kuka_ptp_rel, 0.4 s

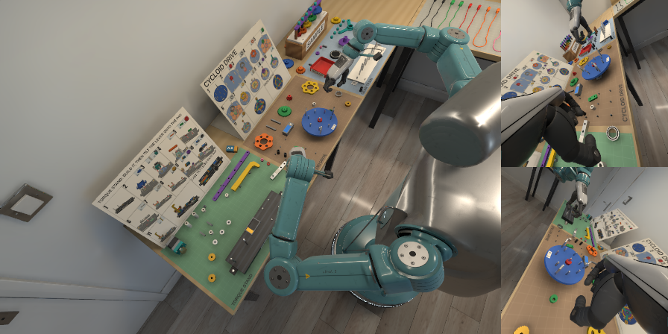R joints 87 69 -66 98 109 -70 -38, 517 -309 116, 0 2 -100, 45 89 2, 13, tips 17 27 107, 17 67 108, 6 43 74. L joints 74 37 -56 122 65 -80 20, 472 68 94, 0 0 -100, -59 81 0, 25, tips 16 -18 108, 17 -73 107, 6 -44 74. Torso joints 209. Base. Camera 286 461 916, 36 -33 -87, -82 -55 -13

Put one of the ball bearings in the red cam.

R: PTP_REL {A1 -0.76, A2 9.16, A3 0.09, A4 6.87, A5 -12.08, A6 7.30, A7 25.50}
R: GRIP(13.1)
L: PTP_REL {A1 -5.56, A2 0.84, A3 -2.67, A4 -0.81, A5 -5.53, A6 4.90, A7 -1.79}
L: GRIP(26.0)
L: SET_thumb({thumb_x 0.4, thumb_y -3.7, thumb_z -1.3})
